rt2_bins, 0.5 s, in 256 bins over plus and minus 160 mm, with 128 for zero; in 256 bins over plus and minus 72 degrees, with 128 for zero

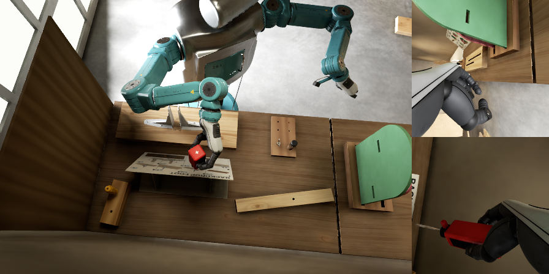R 559 -322 476, 11 -70 -71, 99 13 3, 36, tips 16 19 124, 22 70 125, 4 71 125. L 488 429 227, -19 46 -87, -93 -37 0, 5, tips 18 -33 106, 18 -62 107, 6 -44 74. Base. Camera 767 -396 1294, -30 15 -94, 42 91 1

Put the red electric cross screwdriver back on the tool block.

0 117 32 128 129 128 95 200 128 128 128 128 128 128 128 128 128 128 128 128 128 128 128 241 128 128 128 128 128 128 128 128 128 128 128 128
